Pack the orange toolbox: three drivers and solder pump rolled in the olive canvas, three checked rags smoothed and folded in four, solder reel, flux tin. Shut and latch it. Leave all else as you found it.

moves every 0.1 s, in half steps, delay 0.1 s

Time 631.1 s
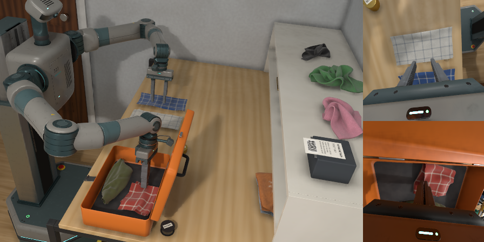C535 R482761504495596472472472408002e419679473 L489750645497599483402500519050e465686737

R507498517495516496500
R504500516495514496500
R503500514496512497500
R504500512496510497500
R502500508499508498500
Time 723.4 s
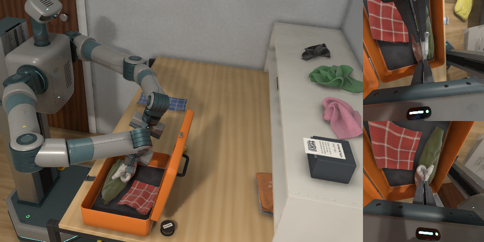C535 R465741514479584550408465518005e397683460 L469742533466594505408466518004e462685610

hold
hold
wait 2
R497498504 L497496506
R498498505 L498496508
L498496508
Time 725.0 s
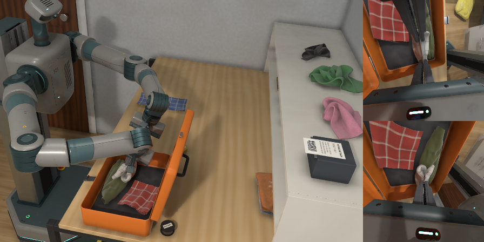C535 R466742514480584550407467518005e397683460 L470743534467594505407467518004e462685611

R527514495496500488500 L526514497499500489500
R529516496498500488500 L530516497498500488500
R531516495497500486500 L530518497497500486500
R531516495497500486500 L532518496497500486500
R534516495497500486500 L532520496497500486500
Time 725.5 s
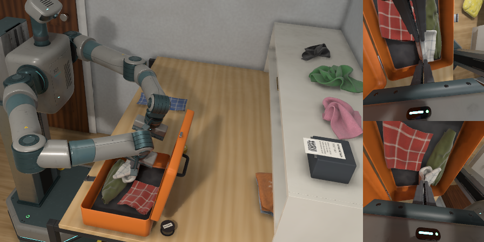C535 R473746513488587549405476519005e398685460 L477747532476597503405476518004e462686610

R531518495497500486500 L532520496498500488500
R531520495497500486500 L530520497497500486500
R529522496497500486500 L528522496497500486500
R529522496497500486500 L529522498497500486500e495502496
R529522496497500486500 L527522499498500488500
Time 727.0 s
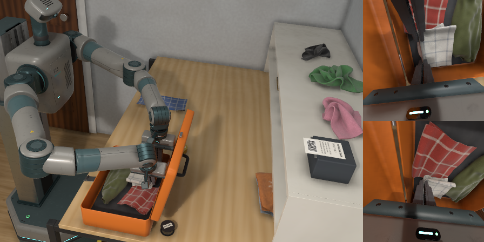C535 R491761509510589544402501519005e401691461 L494762529500600498402500519004e461692609

hold
R500500500499500498500
hold
hold
Le495512496
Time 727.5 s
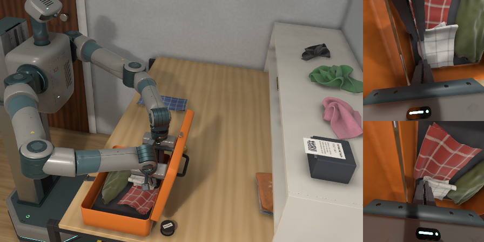C535 R491762509511589544402502520005e401691461 L495763529501600498402501519004e461692609

R498498501 L498498505
R498500501 L500500504
R501504502 L500502504499500498500
R501506502 L502504504
R503504501498498501500 L502504504
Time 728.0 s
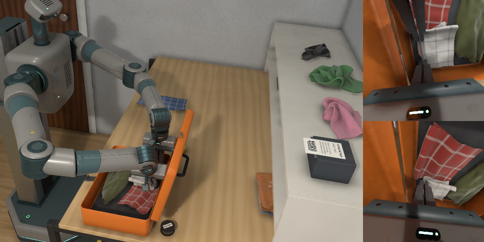C535 R492763509511589544402502520005e401691462 L495763529501600498402502519004e461693610

R500502500 L502504504
R500500500
hold
hold
R498498501499502498512 L498500505499500498514
L498500505499500498512
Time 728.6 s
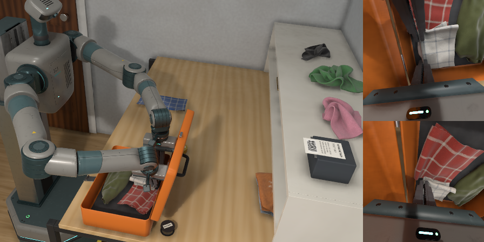C535 R492763509510589544402502519007e402692462 L496764529501600498402502519004e461694609

R498496501
R499494503 L497496504
hold
R498494501
hold
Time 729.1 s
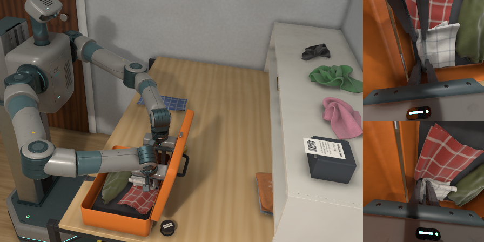C535 R492763509511589544402503520017e402691462 L496764529502600497402503519016e462694610

hold
hold
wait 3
Le493494488
hold
hold
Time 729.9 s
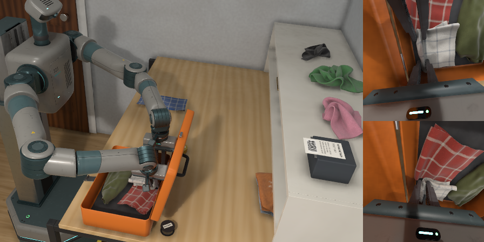C535 R492763509511589544402503520017e401691462 L496764529502600497402503519016e462693610

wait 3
R499496503
R502494504 L498496501
R504488503499500498500 L500492500499500498500
R505484502500500496500 L502486499500500496500
R505480502499500494500 L504480500499500494500
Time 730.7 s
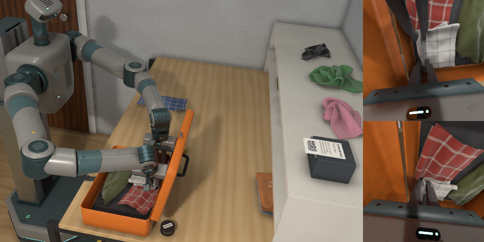C535 R493761509512589544402504520017e402691462 L496763529503600497402504519016e462692610

R505476502499500494500 L504474500499502494500
R504472503499500494500 L503470501499500494500
R502468504 L501466502500500496500
R496464505 L496462505
R491456505499500498500 L490458507
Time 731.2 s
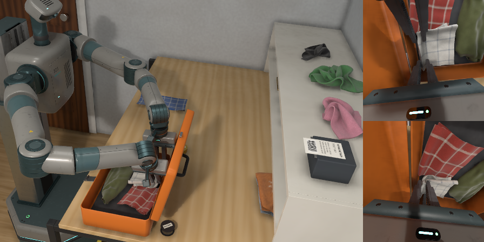C535 R493755509515589543402507519017e400689461 L497756528507600497402507519016e462689610

R483450507 L481450510
R476444511500500500500 L475446513
R470440516501500502500 L470440516
R467438520502500504500 L467440520500500504500e509462518
R464440526501500506500e492474498 L464440526501500506500e511466521
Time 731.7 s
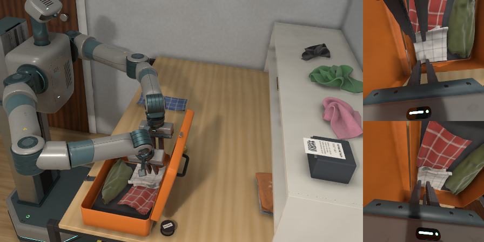C535 R488743511515589544402507520017e396685459 L492744531506600497402507519016e466682615

R463440533502500508500 L461440532502500508500e512466523
R462444539500500509500 L462444539503500510500
R464450538500500509500 L464448538501500511500
R470462530502498508500 L471462531
R479472520 L480472522501500506500
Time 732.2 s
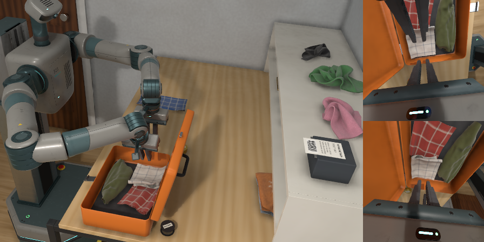C535 R481733518509589544402501520017e395680459 L485734538501600498402501519016e469676622

hold
R495492507501500502500
hold
hold
R499498503 L497498504
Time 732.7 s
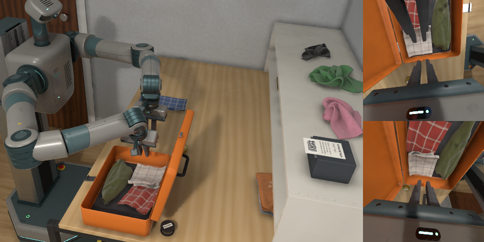C535 R480732519508589545402499520017e395679459 L484733538499600498402499519016e470675623

R497498504500500500540 L497498506500500500540
R498498513500500500540 L497498515500500500540
R497498529500500500540 L498498530500500500540
R497498558500500500513 L498498560499500498519
R498500585 L500500589
R499500607499500498500e544490522 L499500612e546504607
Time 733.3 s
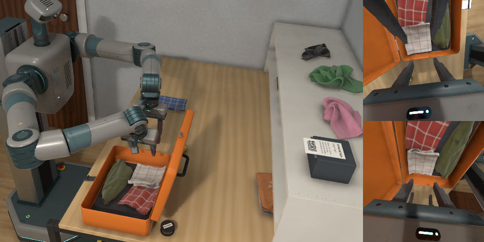C535 R480732527508589545402499520068e398679460 L484733547500600498402500519068e475676633

R498500619e553486526 L498500624e542506616
R497500624e558484532 L499500630e538504621
R497500626 L499500630
R500504627 L502504631
R504508625 L505508631
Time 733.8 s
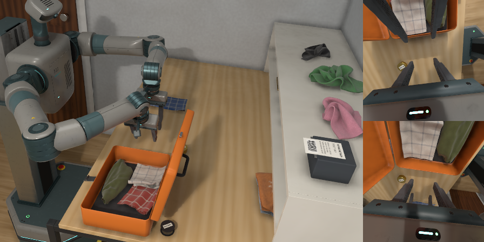C535 R480732550509589544402500520068e410676467 L484733571501600498402501519068e483677660

R506512626 L507512630
R509514627e582492565 L509516631e505516622
R510514629 L511516630e498516624
R511516626 L513516629e492514620
R511516626 L513516629e486516621
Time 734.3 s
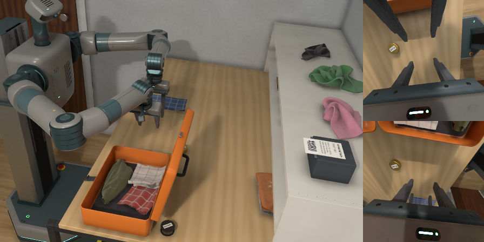C535 R483736580509589544402500519068e428674481 L487737602500600498402501519068e483680688

R513518625 L512518628
R514516627 L512518628
R511516626 L512516628
R511516626 L512516628
R511518626 L512516628
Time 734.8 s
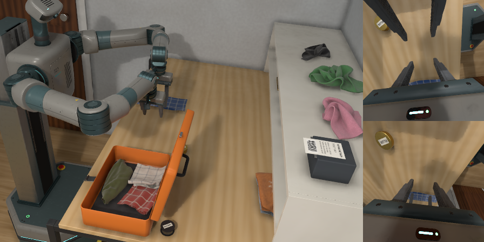C535 R485740605508589544402500519068e444674501 L490741627500600498402500519068e477684714

R513518625e560500611 L512518628
R513518625e554502614 L514516627
R512516623 L514516627
R511516621 L513516625e437510595
R511518617 L512520619e437510586
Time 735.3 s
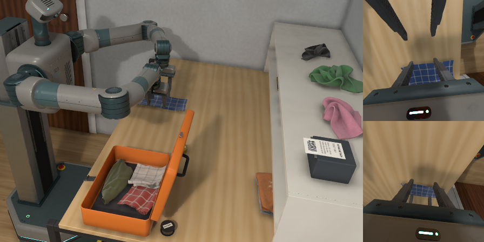C535 R489745635508589544402499519068e456674525 L493745658500600498402500519068e464688738

R511522610 L510522612e438508579
R510530599 L510528599
R510534586 L509532588
R509536572 L508534575
R508534562 L507534564
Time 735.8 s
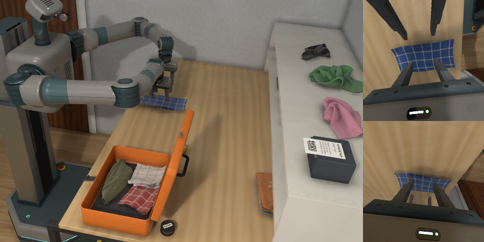C535 R491750655508589544402500519068e461679546 L495751678499600498402500519068e452690753

R504526546 L507526546
R503516530 L504518532
R501506515
hold
hold
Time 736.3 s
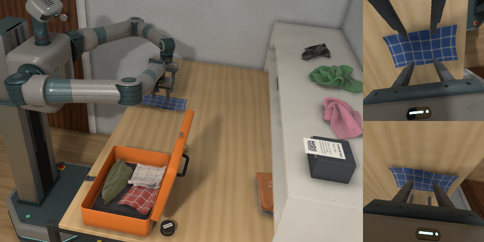C535 R493755664509589544402500520068e462682553 L497756686500600498402500519068e448692757

hold
hold
hold
R496498497
R497498495 L498498496
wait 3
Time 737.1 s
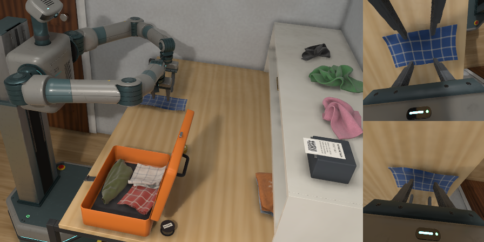C535 R492755663509589545402500520068e462682553 L497756686500600498402500519068e448692756

hold
R497504499 L497502499
R496510500 L496510500
R496522500 L494522501
R495530503 L493532504
R496536502 L493538504
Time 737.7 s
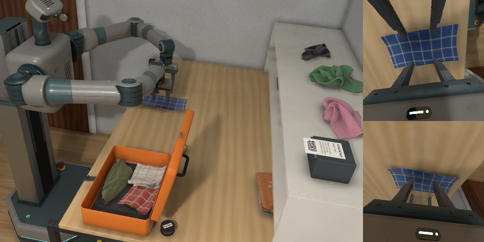C535 R492760664509589545402500520068e462684553 L496761687500600498402500519068e447693757

R496536502 L495538503
R498532501 L496534500
R497528499 L497530499
R497520499 L497520499
R497512499 L497514499
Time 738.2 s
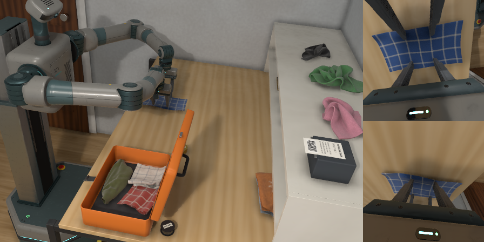C535 R492766664509589545402500519068e462689554 L496767687499600498402500519068e447696757

R497506499
hold
hold
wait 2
R498500501 L499500498
R498502501 L499504498
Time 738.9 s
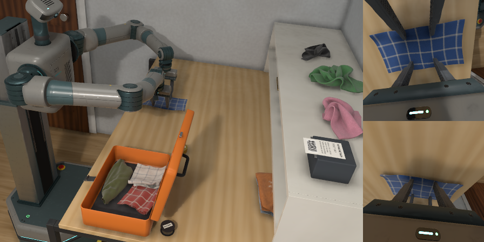C535 R492767664509589545402500520068e462690554 L496768687500600498402500519068e447697757

R499504503 L499506498
R499506503 L499506498
hold
L497504499
hold
